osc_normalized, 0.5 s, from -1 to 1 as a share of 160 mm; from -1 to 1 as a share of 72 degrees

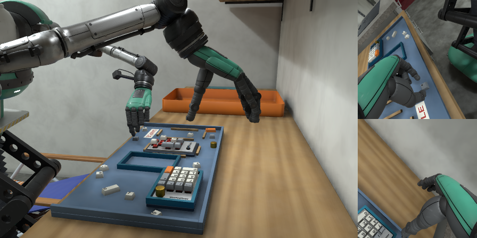R 606 -249 195, 0 0 -100, 100 0 0, 96, tips 15 -12 123, 21 106 124, 4 106 125, -13 107 122, -28 104 102. L 399 139 45, 1 1 -100, 23 97 1, 14, tips 15 -26 124, 15 -67 125, 6 -43 75, -10 -40 66, -21 -39 60. Base. Camera 498 -825 347, 4 96 -27, 100 -5 -1

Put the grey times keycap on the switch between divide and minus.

[0.000, 0.000, 0.000, 0.000, 0.000, 0.000, -1.00, 0.000, 0.000, 0.000, 0.000, 0.000, 0.000, 0.000, 0.000, 0.000, 0.000, 0.000, 0.000, 0.000, 0.000, 0.000, -0.005, 0.000, -0.099, -0.009, 0.006, -0.001, 0.86, 0.000, -0.031, 0.000, 0.003, 0.025, 0.001, 0.000, 0.000, 0.000, 0.000, 0.000, 0.000, 0.000, 0.000, 0.000, 0.000, 0.000, 0.000]
